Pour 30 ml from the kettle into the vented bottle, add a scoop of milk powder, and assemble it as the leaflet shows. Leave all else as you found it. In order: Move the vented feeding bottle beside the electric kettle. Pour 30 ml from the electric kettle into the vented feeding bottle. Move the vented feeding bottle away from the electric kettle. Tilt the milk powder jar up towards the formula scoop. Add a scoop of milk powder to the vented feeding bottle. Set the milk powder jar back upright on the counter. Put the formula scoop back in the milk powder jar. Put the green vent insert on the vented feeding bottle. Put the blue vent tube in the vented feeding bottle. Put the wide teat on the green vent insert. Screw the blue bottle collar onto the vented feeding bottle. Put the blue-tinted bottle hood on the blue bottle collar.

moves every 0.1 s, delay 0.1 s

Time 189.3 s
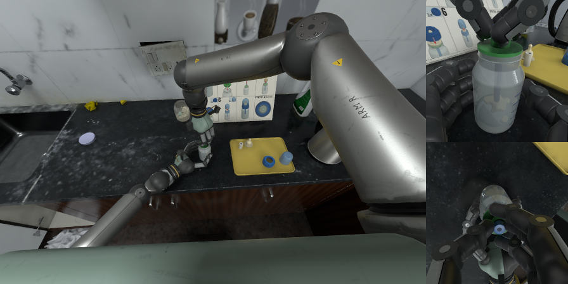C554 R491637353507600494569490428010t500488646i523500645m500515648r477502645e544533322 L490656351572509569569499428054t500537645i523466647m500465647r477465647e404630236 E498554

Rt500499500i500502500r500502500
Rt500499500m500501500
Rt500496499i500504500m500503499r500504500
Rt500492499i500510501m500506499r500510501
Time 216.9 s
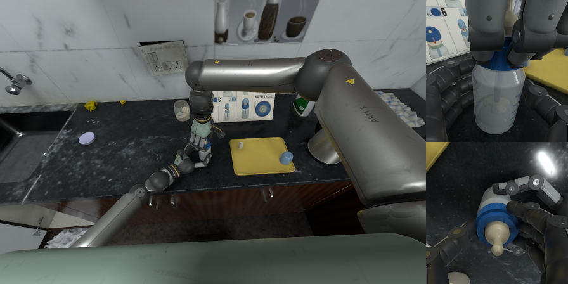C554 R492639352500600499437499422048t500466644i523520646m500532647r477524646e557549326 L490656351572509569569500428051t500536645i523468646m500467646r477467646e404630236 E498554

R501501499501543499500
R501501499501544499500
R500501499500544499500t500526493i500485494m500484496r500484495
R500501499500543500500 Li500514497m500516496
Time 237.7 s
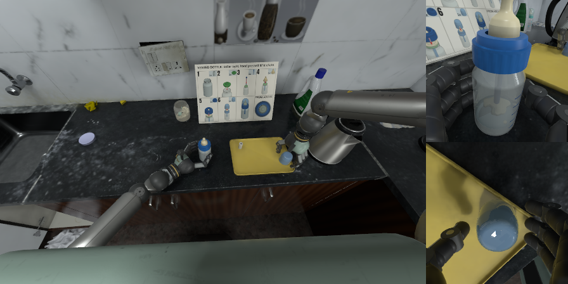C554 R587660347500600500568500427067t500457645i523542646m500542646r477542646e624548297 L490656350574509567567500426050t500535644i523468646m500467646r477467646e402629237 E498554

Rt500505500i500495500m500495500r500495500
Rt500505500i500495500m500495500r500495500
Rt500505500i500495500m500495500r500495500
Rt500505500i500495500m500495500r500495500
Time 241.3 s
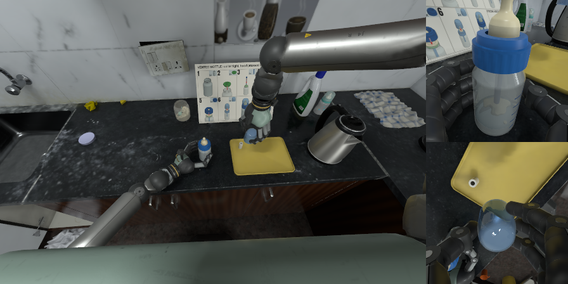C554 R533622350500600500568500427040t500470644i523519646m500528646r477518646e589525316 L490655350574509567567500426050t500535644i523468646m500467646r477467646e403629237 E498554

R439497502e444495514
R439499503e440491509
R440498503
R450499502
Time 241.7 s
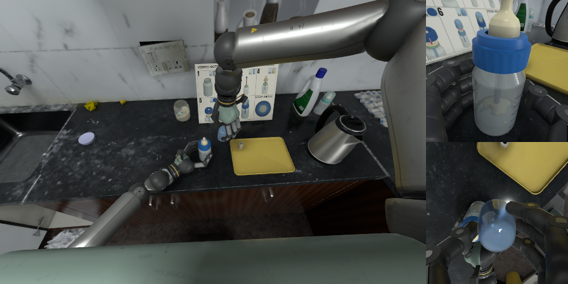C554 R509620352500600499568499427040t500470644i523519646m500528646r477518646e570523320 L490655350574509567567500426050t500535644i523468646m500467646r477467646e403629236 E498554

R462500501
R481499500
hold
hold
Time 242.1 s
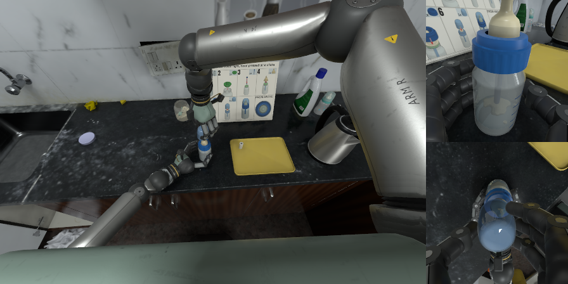C554 R492620352500600499568499427040t500470644i523519646m500528646r477518646e555524321 L491655350574509567567499426050t500535644i523468646m500467646r477467646e403629236 E498554

hold
hold
Li500515496m500516497r500515497
hold
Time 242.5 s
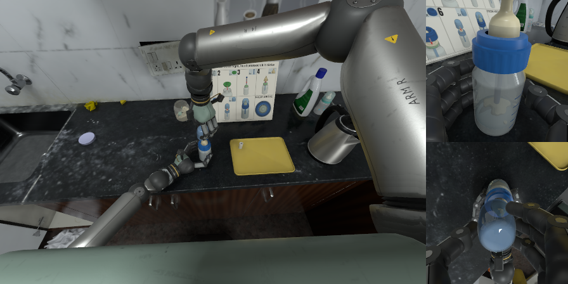C554 R492620352500600500568500427040t500470644i523519646m500528646r477518646e555524321 L491655350574509567567500426050t500535644i523468646m500467646r477467646e403629236 E498554

R503500499
hold
hold
hold
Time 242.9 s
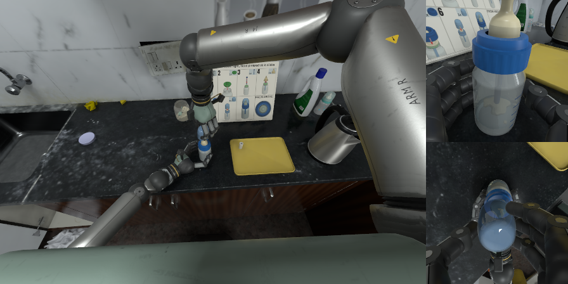C554 R492621352500600500568500427040t500470644i523519646m500528646r477518646e555524321 L491655350574509567567500426050t500535644i523469646m500467646r477467646e403629236 E498554

R500506497
R500513495
R500518496
R501519498
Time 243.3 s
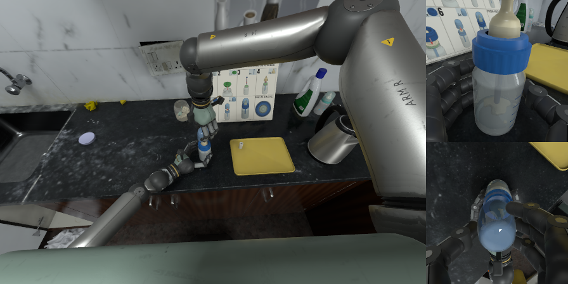C554 R492624352500600500568500427041t500470644i523519646m500528646r477518646e555526322 L491655350574509567567500426050t500535644i523469646m500467646r477467646e403629236 E498554

R501515499
R501510499
R501505499
hold
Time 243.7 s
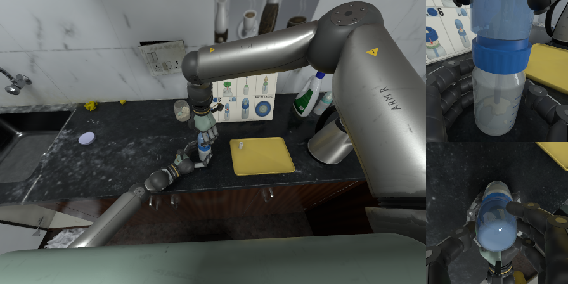C554 R492631352500600500568500427043t500469644i523519646m500529646r477519646e554530323 L491655350574509567567500426050t500535644i523469646m500467646r477467646e403629236 E498554

hold
R501502499
R501503499
R501499499
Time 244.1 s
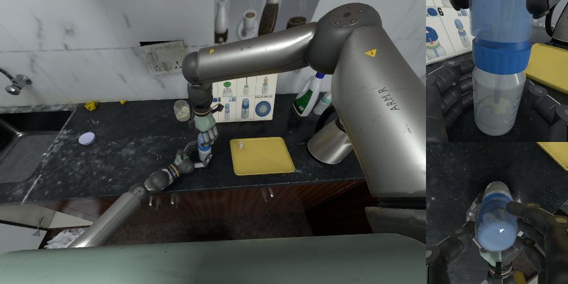C554 R492631352500600500568500427044t500468645i523519646m500530646r477519646e554530323 L491655350574509567567500426050t500535644i523469646m500467646r477467646e403629237 E498554

Ri500487496
hold
hold
hold
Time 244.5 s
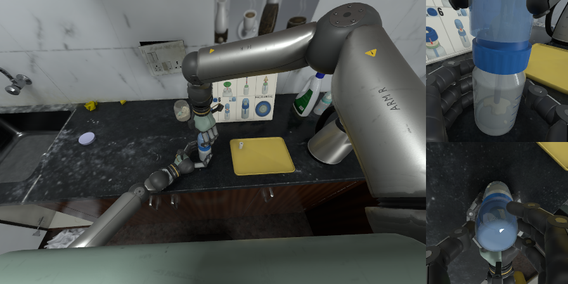C554 R492631352500600499568500427045t500468645i523520646m500530646r477520646e554530323 L491655350574509567567500426050t500535644i523469646m500467646r477467646e403629236 E498554

hold
hold
R501500498
R502499498
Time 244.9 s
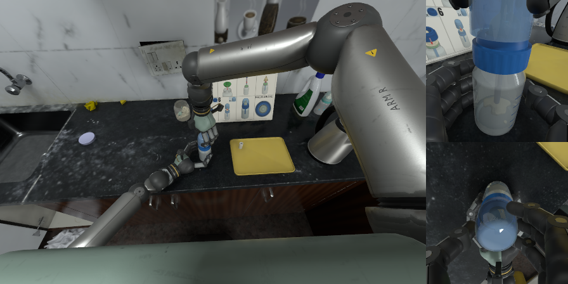C554 R492631352500600500568500427045t500468645i523520646m500530646r477520646e554530323 L491655350574509567567500426050t500535644i523469646m500467646r477467646e403629236 E498554

R502500498
R502502498
R501504498
R501504499
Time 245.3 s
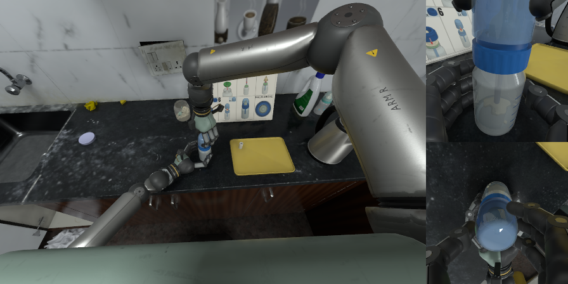C554 R492631351500600500568500427045t500468645i523520646m500530646r477520646e555531323 L491655350574509567567500426050t500535644i523469646m500467646r477467646e403629236 E498554

R501504499
R501499499
hold
hold
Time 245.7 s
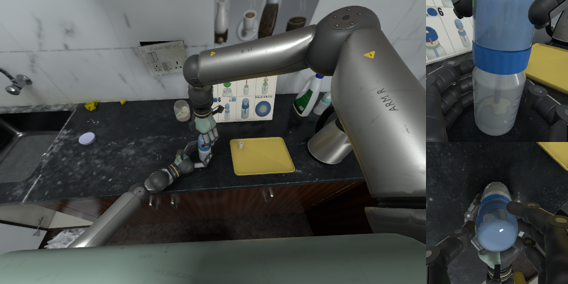C554 R492632351500600500568500427045t500468645i523520646m500530646r477520646e555531323 L491655350574509567567500426050t500535644i523469646m500467646r477467646e403629237 E498554

hold
hold
hold
hold
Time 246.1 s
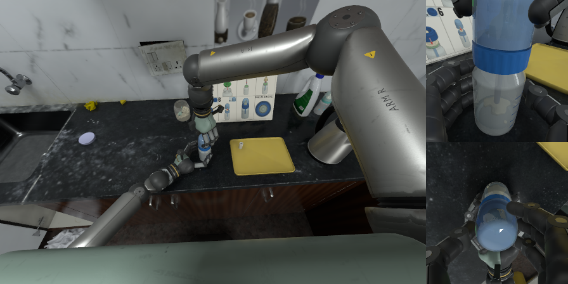C554 R492632351500600500568500427045t500468645i523520646m500530646r477520646e555531323 L491655350574509567567500426050t500535644i523469646m500467646r477467646e403629236 E498554

R501502499
R501505499
R501506499
R501507499
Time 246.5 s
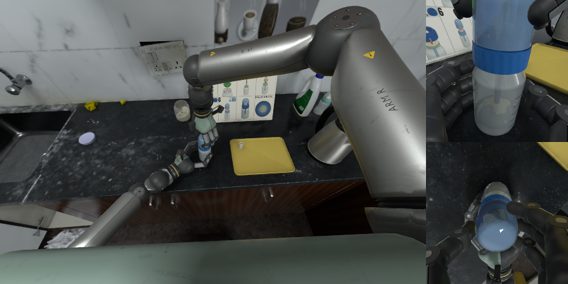C554 R492632351500600500568500427045t500468645i523520646m500530646r477520646e555532324 L490656350574509567567500426050t500535644i523469646m500467646r477467646e403629237 E498554

R501506499
hold
hold
hold
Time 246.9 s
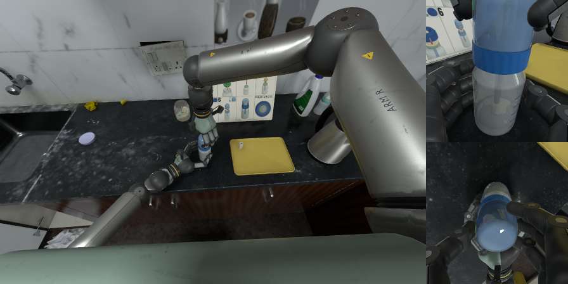C554 R492633352500600500568500427045t500468645i523520646m500530646r477520646e554532324 L490656351574509567567500426050t500535644i523469646m500467646r477467646e403629237 E498554

hold
R501507499
hold
hold
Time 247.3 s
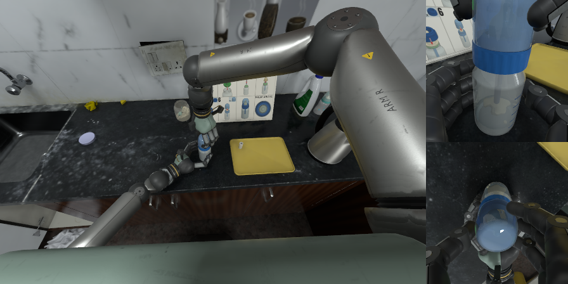C554 R492633352500600500568500427045t500468645i523520646m500530646r477520646e554532324 L490656351574509567567500426050t500535644i523469646m500467646r477467646e403629237 E498554

R501505499
R501502499
R501500499
R501497499
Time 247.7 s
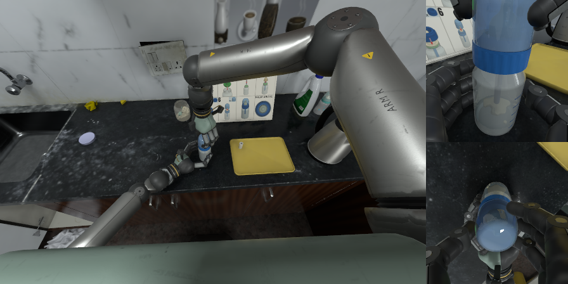C554 R492633352500600499568500427045t500468645i523520646m500530646r477520646e554532324 L491655350574509567567500426050t500535644i523469646m500467646r477467646e403629237 E498554

R501495499
R501494499
hold
hold
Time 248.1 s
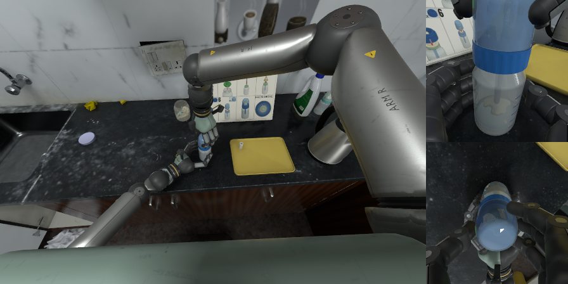C554 R492632351500600499568500427045t500468645i523520646m500531646r477520646e555531323 L491655350574508567567500426050t500535644i523469646m500467646r477467646e403629236 E498554

R500498499
hold
R501498499
hold
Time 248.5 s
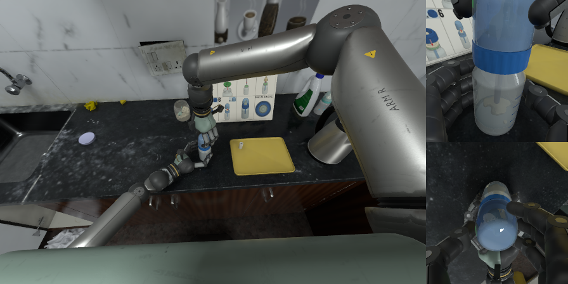C554 R492632351500600499568500427045t500468645i523520646m500531646r477520646e555531323 L491655350574508567567500426050t500535644i523469646m500467646r477467646e403629236 E498554

hold
R501499499
R501501499t500521494i500489497m500489498r500490497 Lt500479496i500511498m500512498r500512498
Rt500507498i500496499m500496499r500496499 Lt500493499i500504499m500504499r500504499
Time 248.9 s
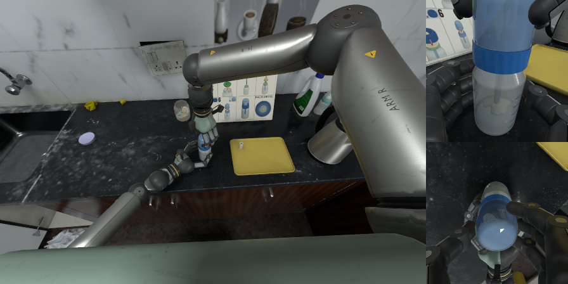C554 R492632351500600499568500427045t500468645i523520646m500531646r477520646e555531323 L491655350574508567567500426050t500535644i523469646m500467646r477467646e403629236 E498554

Rt500499500i500501500m500501500r500501500 Lt500501500i500499500m500499500r500499500
hold
Ri500501500m500501500r500501500 Li500499500m500499500r500499500
Rt500499500i500501500r500501500 Lt500500499r500499500
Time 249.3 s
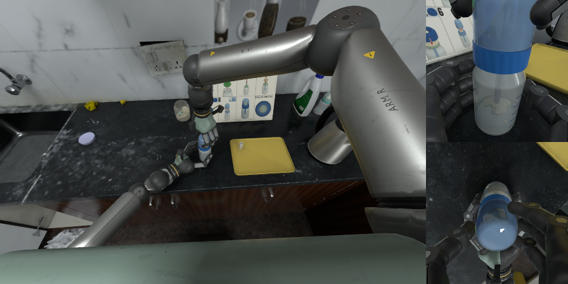C554 R492632351500600500568500427049t500465645i523522647m500532646r477521647e555531323 L491655350574509567567500426054t500538645i523467646m500466646r477465646e403629236 E498554

Rt500498500i500503500m500503500r500503500 Lt500502500i500497500m500497500r500497500
Rt500493500i500509500m500506500r500509500 Lt500507500i500491500m500493500r500493500
Rt500490500i500518499m500509500r500518499 Lt500511500i500487500m500490500r500490500
Rt500488500i500519499m500511500r500520499 Lt500509500m500491500
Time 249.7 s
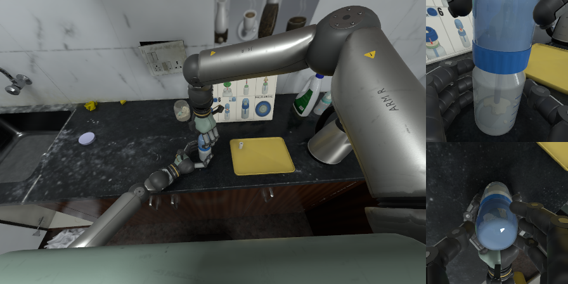C554 R492632351500600500568500427054t500463645i523525647m500535647r477525647e555531323 L491655350574509567567500426059t500540645i523464646m500463646r477463646e403629236 E498554

Rt500490500i500514500m500510500r500515500 Li500494500
Rt500495500m500505500 Lt500502500
Rt500499500 Li500499501r500498501
Rt500501500m500499500
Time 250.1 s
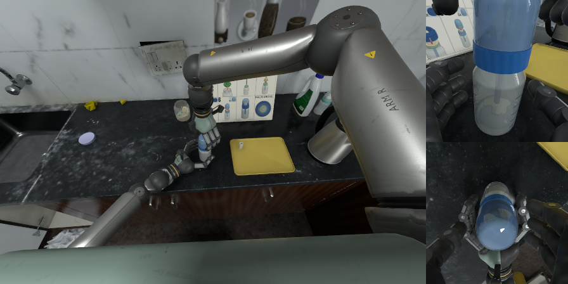C554 R492632351500600500568500427076t500452645i523544647m500546647r477544647e555531323 L491655350574509567567500426076t500548645i523453646m500454646r477454646e403629236 E498554

Rt500502500
hold
Rm500499500
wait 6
R501492499 L496496494
R501484499 L490491488
R501475498 L484487482
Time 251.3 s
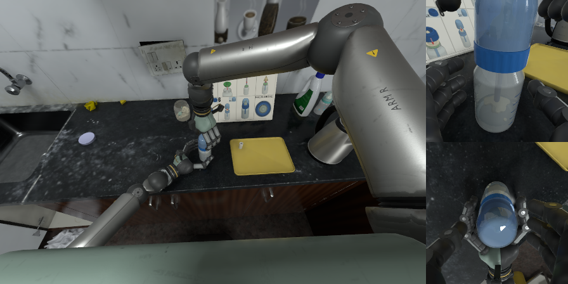C554 R492630351500600500568500427073t500454645i523544647m500545647r477544647e555531323 L489654349574509567567500426076t500548645i523453647m500454646r477453647e402629235 E498554

R501468498 L479484477
R501465499 L477483476
R501466500e498477492 L478484477
R501473500e495475490 L482486481
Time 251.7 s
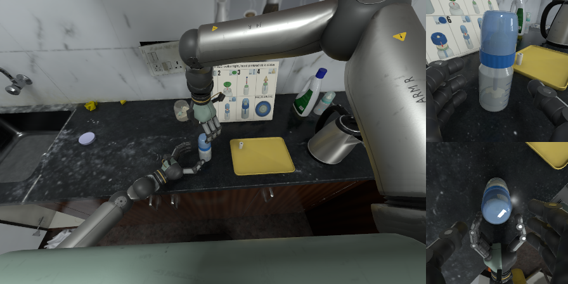C554 R492616351500600500568500427073t500454645i523544647m500545647r477544647e556523321 L480648339574509567567500426076t500548645i523453647m500454646r477453647e393623227 E498554

R501481499 L487489487
R501490499 L494494493
L499498498
R502499500
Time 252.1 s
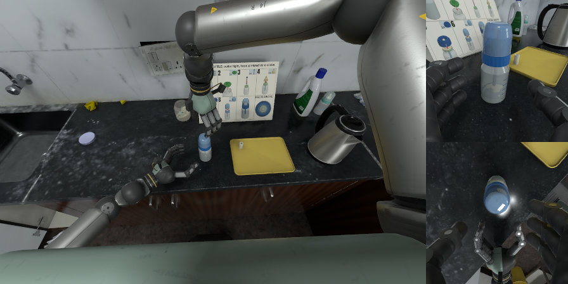C554 R492610351500600500568500427073t500454645i523544647m500545647r477544647e556516318 L475644335574509567567500426076t500548645i523453647m500454646r477453647e387618221 E498554

hold
hold
hold
hold
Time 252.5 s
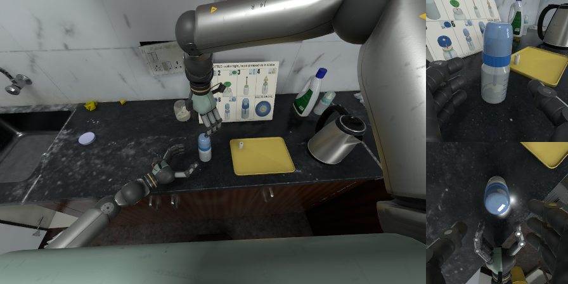C554 R492609351500600500568500427073t500454645i523544647m500545647r477544647e556516318 L474644335574509567567500426076t500548645i523453647m500454646r477453647e387618221 E498554

hold
hold
R501499498
hold
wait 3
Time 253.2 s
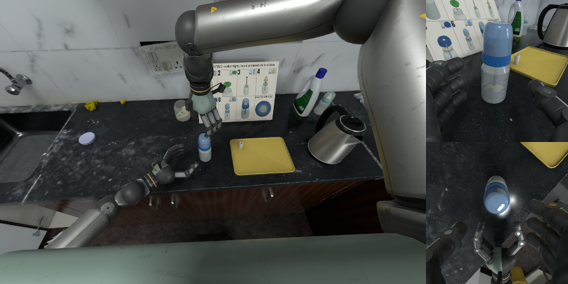C554 R492609351500600500568500427073t500454645i523544647m500545647r477544647e556516318 L475644335574509567567500426076t500548645i523453647m500454646r477453647e387618221 E498554

R502500499
hold
hold
R501499499
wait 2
